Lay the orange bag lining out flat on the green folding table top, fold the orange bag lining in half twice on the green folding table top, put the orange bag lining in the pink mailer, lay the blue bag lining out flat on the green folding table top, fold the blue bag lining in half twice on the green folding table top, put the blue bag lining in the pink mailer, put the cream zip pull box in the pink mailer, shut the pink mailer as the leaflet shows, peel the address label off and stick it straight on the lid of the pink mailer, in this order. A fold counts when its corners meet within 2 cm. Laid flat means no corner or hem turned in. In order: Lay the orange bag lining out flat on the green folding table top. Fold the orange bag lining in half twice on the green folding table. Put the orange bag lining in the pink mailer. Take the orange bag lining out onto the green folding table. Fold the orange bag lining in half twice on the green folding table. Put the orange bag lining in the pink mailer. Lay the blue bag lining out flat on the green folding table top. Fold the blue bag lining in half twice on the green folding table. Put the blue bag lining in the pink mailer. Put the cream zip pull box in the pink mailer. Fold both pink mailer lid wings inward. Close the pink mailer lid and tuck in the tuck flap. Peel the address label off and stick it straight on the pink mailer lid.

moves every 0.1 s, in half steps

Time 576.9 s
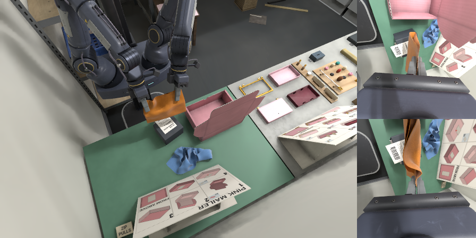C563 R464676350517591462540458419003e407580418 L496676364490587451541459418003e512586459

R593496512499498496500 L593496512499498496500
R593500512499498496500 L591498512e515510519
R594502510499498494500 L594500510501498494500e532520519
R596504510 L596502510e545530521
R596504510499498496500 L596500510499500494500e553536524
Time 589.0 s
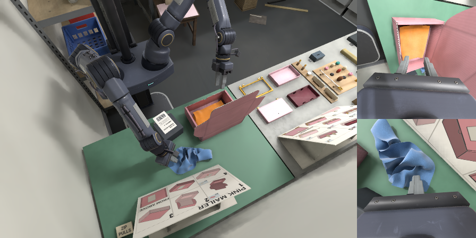C563 R492730306541591488467502405000e432622357 L548692392498586449540453421040e527604488

R502522500
R502520500
R500512500
hold
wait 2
R494504501
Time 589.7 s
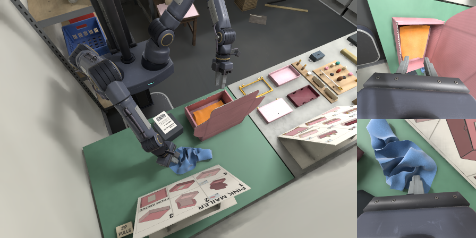C563 R493733306541590487467502405000e433625356 L548692392498586449540453421040e527604488

R472504496500502500500
R447508490500504500500
R431512488502506502500
R425518485502508502500
R425522487502510502500
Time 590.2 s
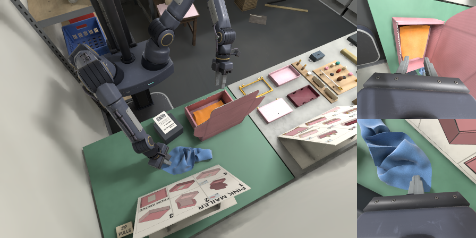C563 R482733303541590486464502407000e425621352 L548692393498586448540453421040e527604488

R419526488502512502500
R417530489504514503500
R412532493503518505500
R409534498503524505500
R409536502505528507500
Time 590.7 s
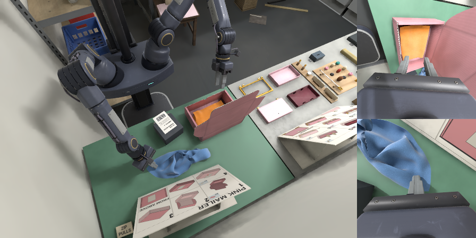C563 R465733300540589479451502413000e413617347 L548692393498586448540453421040e528604488

R406538504505532507500
R408538508505534507500
R411538515507534505500
R414538523507536505500
R424538533507536507500
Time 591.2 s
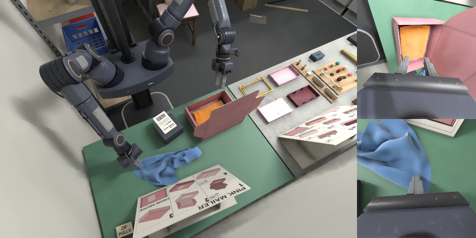C563 R446733300533589469428503431000e403612347 L548692393498586448540453421040e528604488

R431538542507536507500
R442538550509534505500
R445536556509536505500
R450536561509536505500
R454536566509536505500
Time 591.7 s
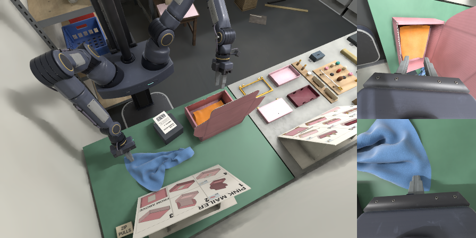C563 R434733309521590461410503457000e399608350 L548692393498586448540453421040e528604488

R457536572510536503500
R458536577510534503500
R461538583512532504500
R467538586512528504500
R472538591512524504500
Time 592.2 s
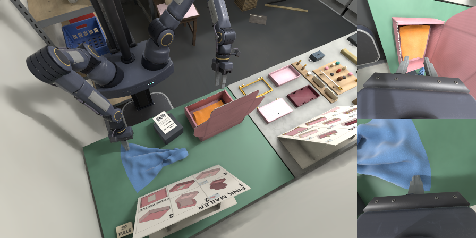C563 R427733324510590457401503484000e398606351 L548692393498586448540453421040e528604488

R476538593512522504500
R480538594512518502500
R482538592512516502500
R482536590512514502500
R484536580512512502500
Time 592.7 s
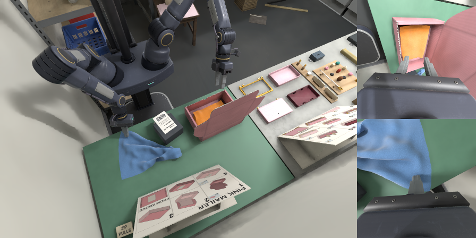C563 R424733343503590457400503500000e402607351 L548692393498586448540453421040e528604488

R487536557
hold
hold
hold
hold
R492514523
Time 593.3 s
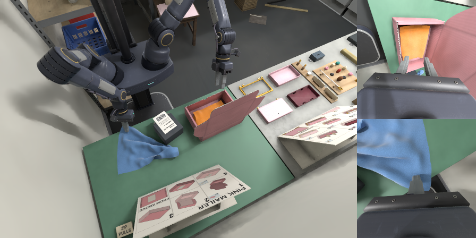C563 R423733349501590457400503503000e404607351 L548692393498586448540453421040e528604488

R493494531
R497468520506502501500
R501444506502500500500
R505436482500488502500
R508442459499474504500
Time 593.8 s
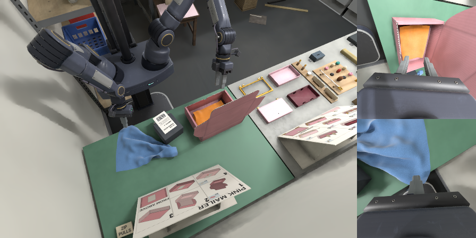C563 R423724352501592460400501500000e399597361 L548692393498586449540453421040e527604488

R509462439497456508500
R506486434493442509500
R504500432492432511500e470504485
R504500434492432511500
R504500434492432511500
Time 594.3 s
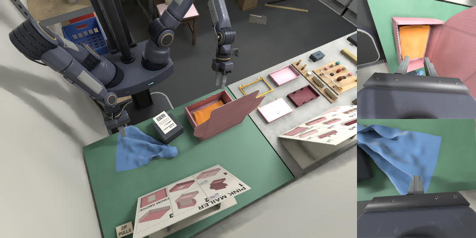C563 R425719335514590460412492452000e390593364 L548692392498586449540453421040e527604488

R506500434492432511500
R506502434492432511500
R506502436492434511500
R503500438490434511500
R503500438490434511500
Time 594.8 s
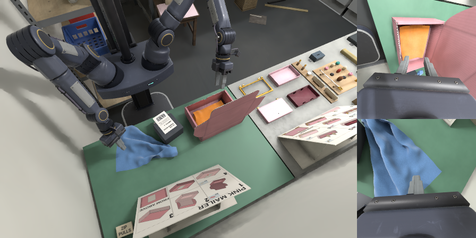C563 R427719317528590466457480412000e388595360 L548692392498586449540453421040e527604488

R503502438492434511500
R504502436492434511500
R503500438493436509500
R502500448495446507500e490528470
R499500469497466506500
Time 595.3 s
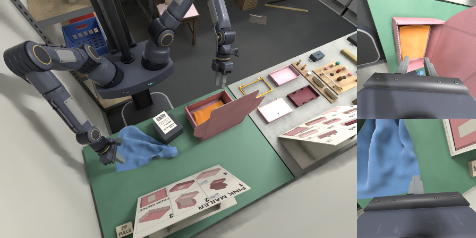C563 R428720301535591479513473405000e384602352 L548692392498586449540453421040e527604488

R500500490498488502500
hold
hold
hold
hold
R500500502
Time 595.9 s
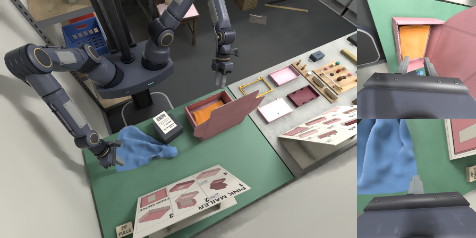C563 R428720300535591480518472406000e384603351 L548692392498586449540453421040e527604488

R502500502500498500500
hold
R500500500
hold
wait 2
L496498499
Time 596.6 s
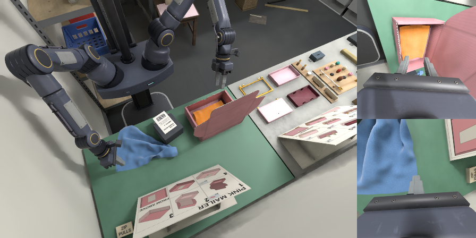C563 R429720300536591480519472406000e384603351 L548692392498586449540453421040e527604488

L493500495500500502500
L487500490499498504500
L484500485501496506500e512508490
L479500481501496508500e516510486
L476502474501494508500e519510483
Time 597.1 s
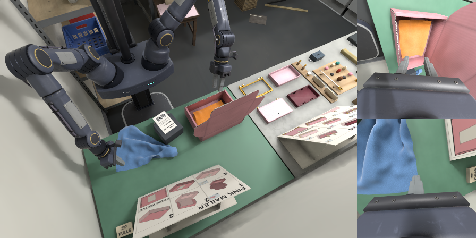C563 R429720300536591480519472406000e384603351 L544692388495586449544456422040e530605486

L472504471500494510500
L464504468502494512500
L459504465504492513500e523510467
L455504461504492513500e524512463
L450506458504490515500e525512457
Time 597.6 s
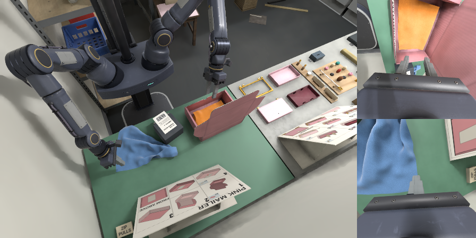C563 R429720300536591480519472406000e384603351 L535694379489586451554463424040e535608479

L444506457506490515500e524510451
L438506458508490515500e523510445
L434508458510488516500e521510440
L429508459510488516500e516508436
L423508458510488514500e513508429
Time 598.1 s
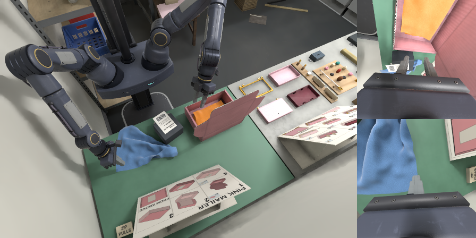C563 R429720300535591480519472406000e384603351 L518696367482588456565478428040e540610464

L419508459512488512500e507506424
L417508463513486510500e502504419
L412510465513486510500e494500416
L410510468513484508500e487498415
L409510472511484506500e479498414
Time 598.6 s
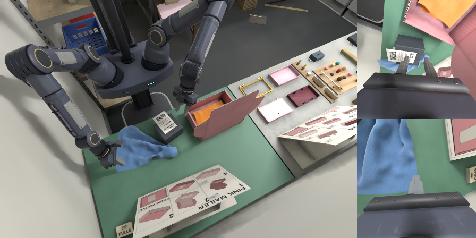C563 R429720300536591480519472406000e384603351 L496699358479591464576492435040e540610443

R500498502 L408510478512484504500e472496415
L407510484512484502500e464494416
L407510486510484500500e456492418
L409510488507482497500
L412510493505482497500
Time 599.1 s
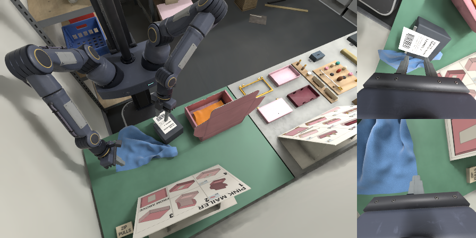C563 R429720300536591480519472406000e384603351 L473702353485594469584496447040e529608422

L415510497505484497500
L419510500503484494500
L423508502499484494500
L424506505497484493500e422484452
L428506507497484495500e421484460
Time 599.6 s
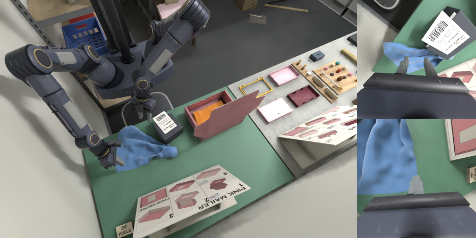C563 R429720300536591480519472406000e384603352 L452705353494595469591492459040e511604407

L434506506495486495500e422484466
L438506509492486497500e425488473
L442504509490488497500e428488479
L448502510490488497500e433490486
L452502511490490499500e435490490
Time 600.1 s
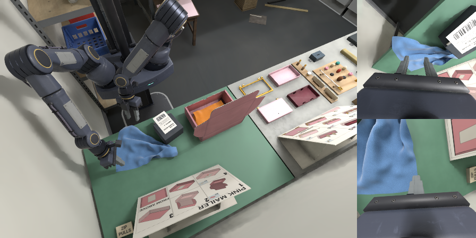C563 R429720300536591480519472406000e384603351 L437707355501592462595487471040e492601400

L458500510492492499500e442490493
L464500509492492499500e448492496
L466500509492492499500e452494499
L472500508492494499500e460496500
L477498507492496501500e467496501
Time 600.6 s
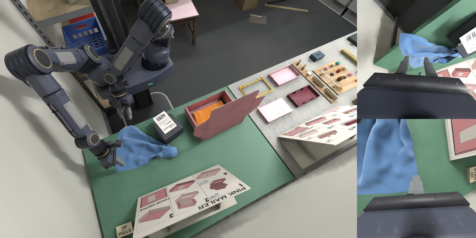C563 R429720300536591480519472406000e384603351 L428707356504589455596484478040e478599400

L483498507e475496502
L489500506496498499500
L493498503
hold
L499498504
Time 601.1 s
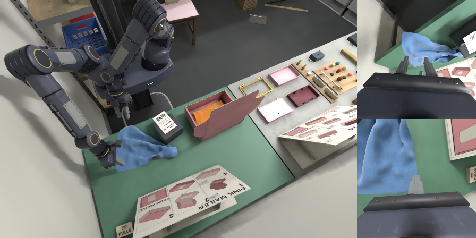C563 R429720300536591480519472406000e384603351 L425707357505588453596483479040e474598400

hold
hold
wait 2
L504500503
L506500503
L506500503
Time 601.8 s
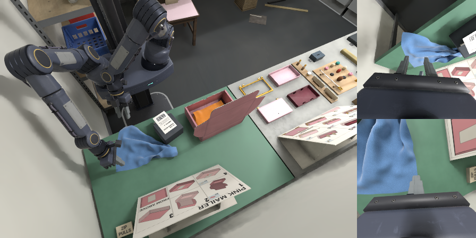C563 R429720300536591480519472406000e384603351 L426707357505588453596483479040e474598400

hold
hold
hold
R502506502498502500500 L499522494500500500460
R502514502 L498544484
R502520502500504500500 L497560477500498498500
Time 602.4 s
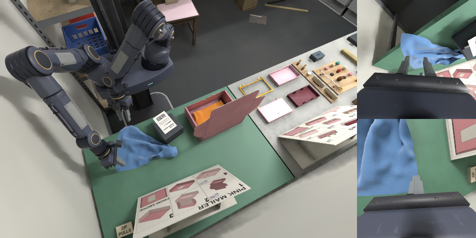C563 R429722300536591480518472406000e384604351 L426713354505588454596483479029e472601397

R502522502500504500500 L497562477501498496500
R502522502500504500500 L497562477
R502522502500504500500 L497556479498500498500
R504518501 L500544488498500498500
R502516502 L501528496
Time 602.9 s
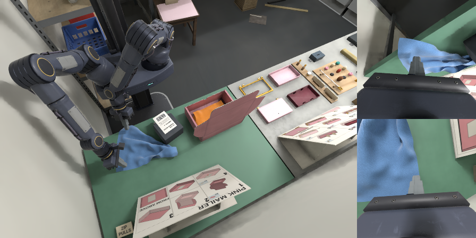C563 R429728300535591479515472405000e385608347 L425727349508588454596480480000e465612388

R501518504 L500522500
R500520502 L500522502
R502520502 L500522502
R502518502 L502518502
R502512502 L502510502
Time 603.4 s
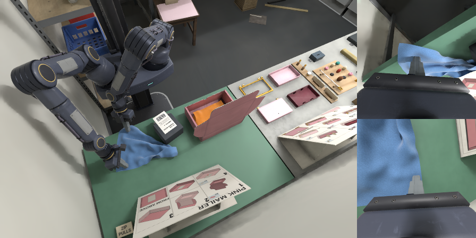C563 R429733300535591478515472405000e384612344 L425733349508588454596481480000e463616386

L502502502
hold
hold
R478506499497512504500 L510502500501512496500
R458506496495524507500 L519502497503522492500
R444504498493532509500 L525502496503528490500
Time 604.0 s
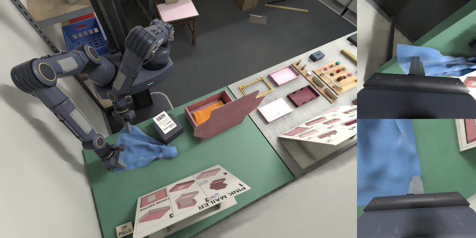C563 R426733299531591474508470405000e385611345 L426733348507588453594478473000e465616386

R443504503495534509500 L523502497503530490500
R443504514497534510500 L524502502501530490500
R442504522497534510500 L526502502501530490500
R443504530498534512500 L523502506501530492500
R444502536498532512500 L523502508503530492500
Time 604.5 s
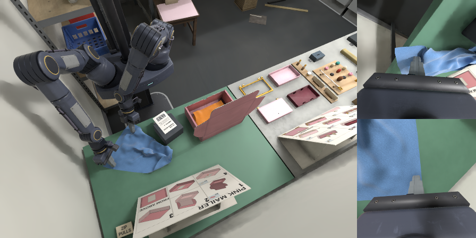C563 R411733302515592463482466408000e390606349 L432733348501589454581472449000e470614387

R453502543500530510500 L523502511501528490500
R452502549500530510500 L521502511501528490500
R458502552500528510500 L518502513501526492500
R463502555501526508500e528492514 L518502515501524492500
R467502556503526509500e524494514 L518502517501522492500
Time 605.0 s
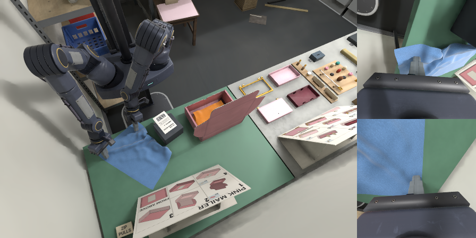C563 R401733313498592461463463415000e397603354 L436733350497589455565468431000e473611388

R469502558503526509500e526494514 L516502517501522494500
R475502559503524507500e530496513 L516502517501522494500
R476502563503522507500 L515502519501520494500
R479500560503520507500 L513502518501518494500
R481500556503518505500 L512502516501516494500
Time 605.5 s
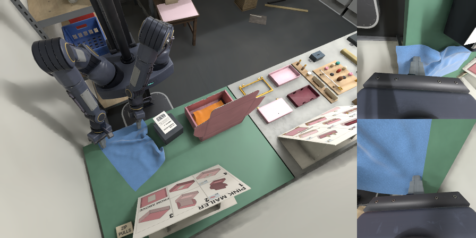C563 R394733327485592465449463423000e404601357 L440733354493590456550465421000e477610389

R488500537504512503500 L508502511501512496500
R493500517502506502500
hold
R500500502 L501502504
R500496502500500500530 L501498504500500500540
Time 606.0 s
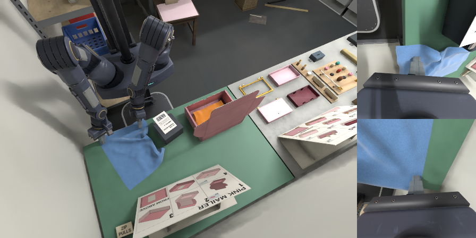C563 R392733332482593467445463425000e406601359 L440733355492590456545464418000e477609390

R500478502500498500500 L501480504500500500540
R499456504500494502500 L501460506498500500540
R496450514499476506500 L498454514494502497540
R491460521496458512500 L498464524490504497540
R487472522496448514500 L498476526488506496528
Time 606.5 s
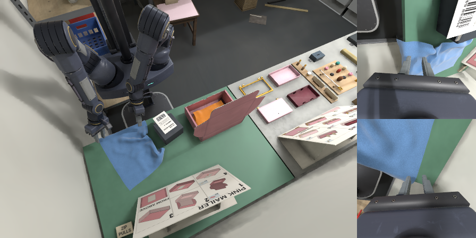C563 R391725334484592463459460418030e404594367 L440725357493588453543461419036e477603395

R489476523496444516540 L500480526488506496539
R490484523496444516540 L500488526488506496500
R490494523496446516531e460500486 L500496526490504499500
R489512523496444516500 L500510524492502499500
R489526521496446516500 L501520518494502499500
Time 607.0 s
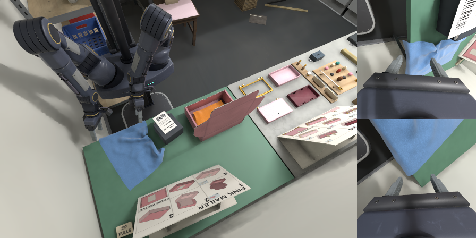C563 R388722339492588454509455411075e393592365 L440723364493584446539452421075e479604395

R491534519498450514500 L504526517496502499500
R495530519498456512500 L504524517496502499500
R498516514497472506500 L502514512
R499504508
hold
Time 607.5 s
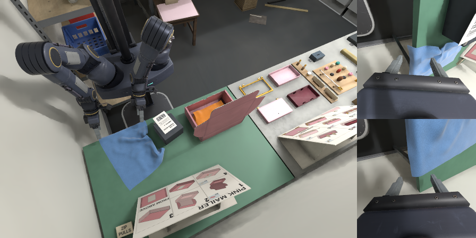C563 R387728343500587451540455420075e392601354 L441728366492582444537450422075e479610390

hold
R501516492498500500507 L502516498496500499506
R504534484 L503532494494500499500
R505546481496500499500 L503544490494500497500
R507542481494500497500 L506538489492500497500
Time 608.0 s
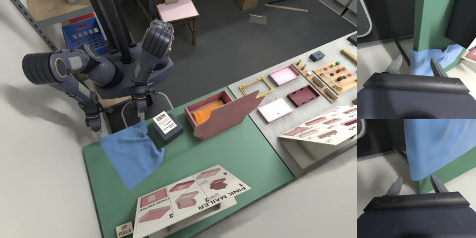C563 R388734340500586449540453421075e395609348 L441733365493581441537448423081e478617385

R507528479492500497500 L508526485490500497500
R512510475491500495500 L511510481490500497500
R514498474487500494500 L512498475491500495500
R514492474487500494500 L514494476491500495500
R511486481 L511486483492500497500
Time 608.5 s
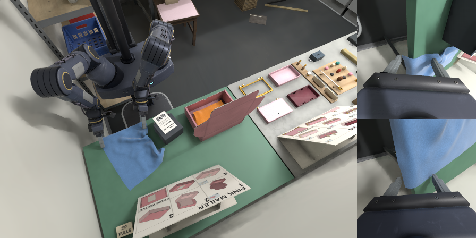C563 R390737333504581442537445425082e396616343 L444736359496576435535440428081e477622382

R507478491496500497500e488480512 L505480493
R502474498e485472518 L500474498498500500500
R500472502498500500500e487470520 L500474502
R502474502 L502476502
R504474501 L502476498
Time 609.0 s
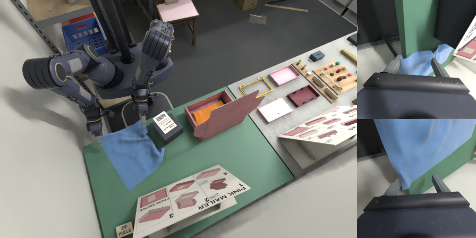C563 R391731331505580440537443427082e393609347 L444731358497575434534439429081e478616385

R502476498 L503476496
R503478496 L502480498
R502486498 L502486500
L502494500
hold
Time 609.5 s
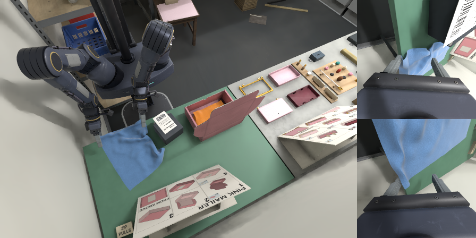C563 R392727331505580440537443426082e392604352 L445727357497575434534439429081e479612388

hold
hold
R494506515502500500500 L494510513502500500500
R488514528504500503500 L487522520504500503500
R490528527506500503500 L487532518504500503500
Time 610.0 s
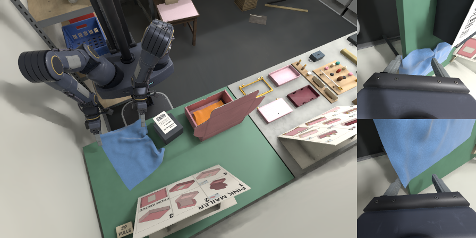C563 R390730334504581442537445425082e392606350 L443730359496576435535440428081e478614386

R495538518 L492538511
R499540508 L497540506502500500500
R499536504 L500536502
R500528500 L502528500
R500522502 L501522504
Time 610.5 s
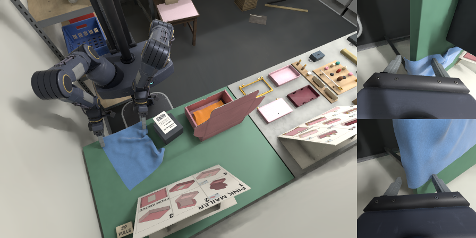C563 R390739335504582443537446425082e396618342 L443739360496577436535441427081e476624381

R497510510502500502500 L497510510502500500500
R493504517506500503500 L493504517504500503500
R491502521508500503500 L491502521506500503500e496496501
R489502523510500503500 L493502521508500503500e491494505
R489502523509500505500 L491502521508500503500e495494503
